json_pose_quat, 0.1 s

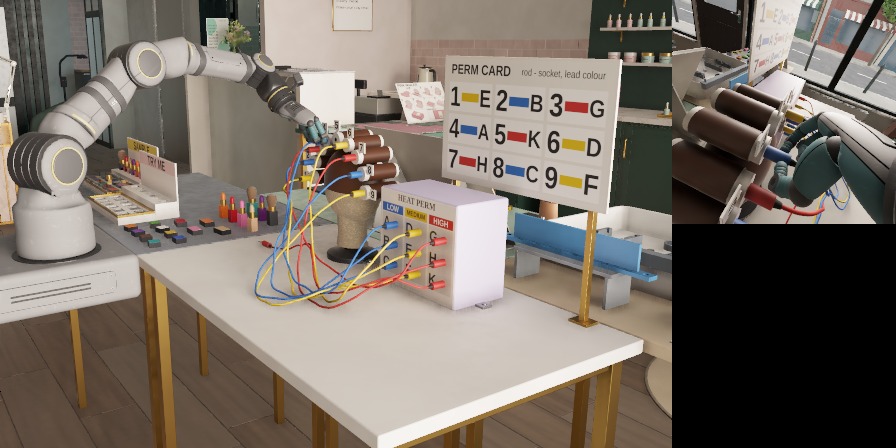R 647 52 259, 47 -3 -88, -7 -100 -1, 3, tips 12 28 90, 16 50 92, 6 38 52. Base. Camera -204 -1298 486, 53 81 -25, 83 -55 0
{"arm": {"position": [0.647, 0.052, 0.259], "rotation": [0.005, 0.970, -0.034, 0.243], "gripper": 0.003, "thumb": [0.012, 0.028, 0.090], "index": [0.016, 0.050, 0.092], "middle": [0.006, 0.038, 0.052]}, "base": [0.000, 0.000, 0.000]}

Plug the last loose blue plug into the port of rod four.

{"arm": {"position": [0.648, 0.053, 0.259], "rotation": [0.005, 0.970, -0.034, 0.241], "gripper": 0.004, "thumb": [0.011, 0.028, 0.089], "index": [0.015, 0.050, 0.092]}}
